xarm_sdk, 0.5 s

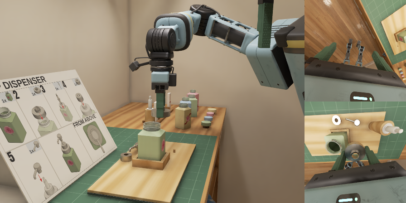R 433 -366 153, -1 -1 -100, -50 -86 1, 56. L 425 80 356, 0 0 -100, 0 -100 0, 110. Base. Camera 824 421 349, -41 -89 -19, -91 42 0
right.set_servo_cartesian([433.2, -365.8, 152.6, 179.4, 0.2, -30.2])
right.set_gripper_position(436)
left.set_servo_cartesian([425.0, 80.4, 355.7, -180.0, 0.0, 0.1])
left.set_gripper_position(850)
base.move(0.0, 0.0, 0.0)

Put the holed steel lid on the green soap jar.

right.set_servo_cartesian([483.8, -323.6, 173.0, 180.2, 0.4, 13.3])
right.set_gripper_position(340)
left.set_servo_cartesian([424.9, 80.3, 355.7, -180.0, 0.0, 0.1])
